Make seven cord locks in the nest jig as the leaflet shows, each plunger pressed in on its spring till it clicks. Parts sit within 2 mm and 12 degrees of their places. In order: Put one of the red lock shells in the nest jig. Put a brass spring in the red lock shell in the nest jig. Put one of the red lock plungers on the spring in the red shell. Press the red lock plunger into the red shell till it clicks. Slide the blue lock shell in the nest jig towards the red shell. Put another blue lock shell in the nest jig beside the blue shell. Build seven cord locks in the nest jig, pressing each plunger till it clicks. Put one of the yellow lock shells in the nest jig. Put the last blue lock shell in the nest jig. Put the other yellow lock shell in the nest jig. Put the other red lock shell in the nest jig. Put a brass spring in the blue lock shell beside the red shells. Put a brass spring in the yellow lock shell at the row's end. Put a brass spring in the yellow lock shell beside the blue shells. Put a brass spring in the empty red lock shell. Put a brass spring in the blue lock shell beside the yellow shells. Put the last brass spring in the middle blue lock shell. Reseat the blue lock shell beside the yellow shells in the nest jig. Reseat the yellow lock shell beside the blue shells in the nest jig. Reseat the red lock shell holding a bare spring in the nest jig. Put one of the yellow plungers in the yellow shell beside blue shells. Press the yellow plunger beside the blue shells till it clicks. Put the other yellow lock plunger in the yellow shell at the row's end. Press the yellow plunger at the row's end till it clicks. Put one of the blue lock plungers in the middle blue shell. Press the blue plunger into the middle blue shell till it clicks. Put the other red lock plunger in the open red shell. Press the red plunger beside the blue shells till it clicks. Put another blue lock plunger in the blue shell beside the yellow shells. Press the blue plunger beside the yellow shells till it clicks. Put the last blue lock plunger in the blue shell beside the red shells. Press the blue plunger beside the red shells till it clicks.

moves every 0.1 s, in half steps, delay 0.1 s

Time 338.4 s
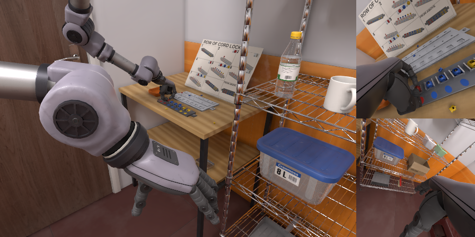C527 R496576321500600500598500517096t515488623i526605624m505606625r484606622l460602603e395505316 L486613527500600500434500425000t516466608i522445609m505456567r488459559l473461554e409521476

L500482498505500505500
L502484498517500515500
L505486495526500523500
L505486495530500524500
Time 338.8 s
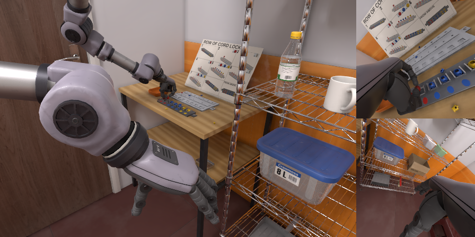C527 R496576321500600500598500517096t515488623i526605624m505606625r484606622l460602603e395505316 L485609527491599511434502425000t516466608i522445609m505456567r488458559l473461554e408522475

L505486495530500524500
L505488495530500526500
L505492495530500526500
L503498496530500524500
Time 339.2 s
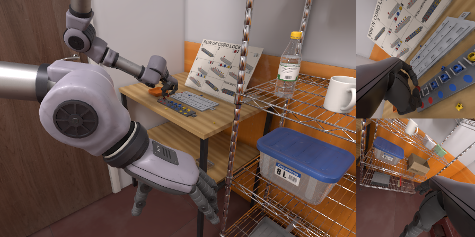C527 R496576321500600500598500517096t515488623i526605624m505606625r484606622l460602603e395505316 L486606527476593529433506426000t516466608i522445609m505456567r488458559l473461554e412526469

L503502496530500524500
L503504496530500526500
L505504495528500526500
L503506496530500526500
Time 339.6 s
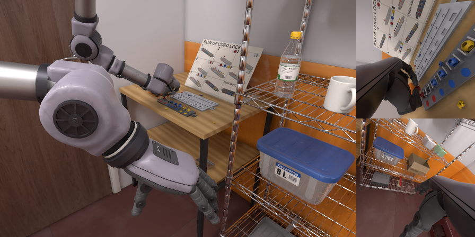C527 R496576321500600500599500517096t515488623i526605624m505606625r484606622l460602603e395505316 L486606527459577549432510428000t516466608i522445609m505456567r488458559l473461554e422533460

L503504496523500519500
L502502498513500508500
L500500500504500503500
hold
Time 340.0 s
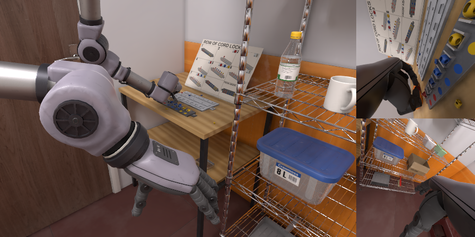C527 R496575321500600500599500517096t515488623i526605624m505606625r484606622l460602603e395505316 L486606527453567557431512429000t516466608i522445609m505456567r488458559l473461554e426535457

L498500502493500495500
L497498504483500485500
L495496505473500479500
L497496504470500476500
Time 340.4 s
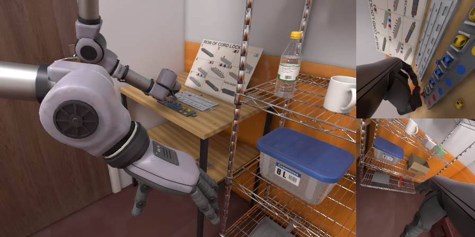C527 R496575321500600500598500517096t515488623i526605624m505606625r484606622l460602603e395505316 L486606527457574552431511428000t516466608i522445609m505456567r488458559l473461554e424534458

L497496504470500474500
L497496504470500474500
L495500505470500476500
L497506506470500476500
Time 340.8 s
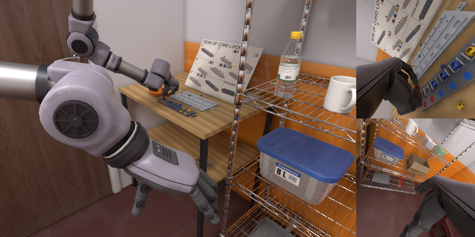C527 R496576321500600500598500517096t515488623i526605624m505606625r484606622l460602603e395505316 L486606527472590534433507426000t516466608i522445609m505456567r488458559l473461554e415529465

L497510504470500474500
L495512503470500474500
L495512505470500474500
L495512505470500476500
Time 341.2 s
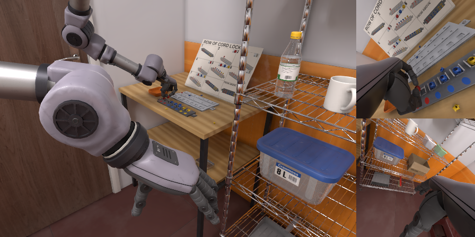C527 R496576321500600500598500517096t515488623i526605624m505606625r484606622l460602603e395505316 L485609527489598513434503425000t516466608i522445609m505456567r488458559l473461554e409523473

L497510504477500481500
L498504502488500490500
hold
hold
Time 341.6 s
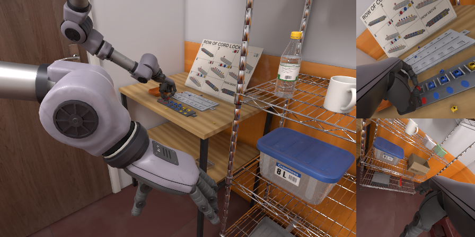C527 R496576321500600500598500517096t515488623i526605624m505606625r484606622l460602603e395505316 L485610527500600500434500425000t516466608i522445609m505456567r488458559l473461554e407520478

hold
L500504500502500498500
L500508500505500497500
L500512498505500497500
